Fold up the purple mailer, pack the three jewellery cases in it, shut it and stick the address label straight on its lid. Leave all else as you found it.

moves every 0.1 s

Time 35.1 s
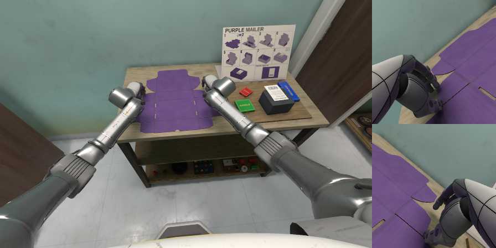C553 R526658429490594532474466590030t514520634i516586636m506547580r489543572e573618309 L437659416502594535494535406022t516466633i525428635m506428636r489427631e413621289 E495552

R497501471500498500500t499493501 L498501467500498500500t499508501
R497502469t499492500 L498501464
R498502469500498500500 L497501463499499500500t499508501
R497502469t498492500 L497502464499498500500t499508501
R497502470t498492500 L497502466
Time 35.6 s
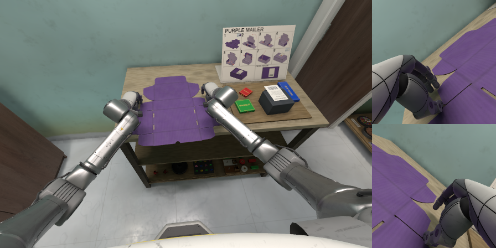C553 R525658413489594533471466589033t513518634i516586636m506547580r489543572e581626298 L436659398501594535497535406025t515469633i525428635m506428636r489427631e408630273 E495552

R498502472500499501500 L498502468499499500500
R498502476500498501500t499492500 L498502473499499500500t499508502
R498502481 L498502478
R499503486499499500500 L498502484
R499503491 L499503490500499500500t498509501
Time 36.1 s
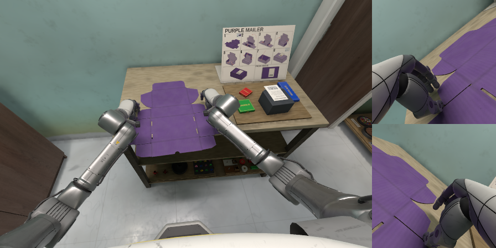C552 R524658402488594532469466589034t513516634i516586636m506547580r489543572e584630290 L435659385501594535498535406025t515469634i525428635m506428636r489427631e405634262 E495552

R500502494 L499503494
hold
Lt498511502
L500502498
Rt499493501
R504499502 L498496499t498512502
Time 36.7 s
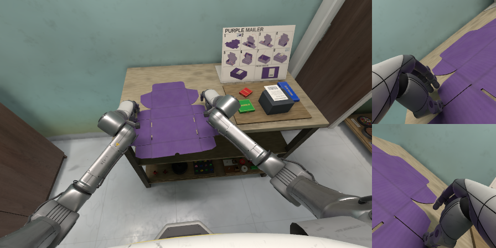C553 R524658401488594532469466589035t513516634i516586636m506547580r489543572e585630290 L435659384501594535499535406026t515470634i525428635m506428636r489427631e406635261 E495552

R510493507 L495484502499501500500e488491509
R513490510500497500500 L498477501500502500500e486490510
R510490508501491500500t500502500 L509479494500504500500t501496499
R508493504501486500500t501505500 L521487484500506500500t501492498
R507495501501482501500t501506500 L532495476500508500500t502492498
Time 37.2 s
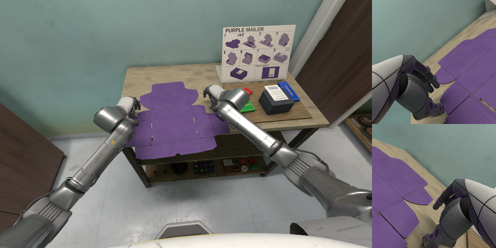C553 R528654405484594530455466582037t512513635i516586636m506547580r489543572e594623295 L440650380503594534492534406030t514475635i525428635m506428636r489427631e401632261 E495552

R506496500501479502500 L539500471500509500500t501495499
R505498499501478502500e537452526 L540501470500510500500
R505499499501479502500e532446529 L538502472500510500500
R505499499501481502500e523445530 L534502475500509500500
R505499499500483502500e513451527 L531502476500508500500
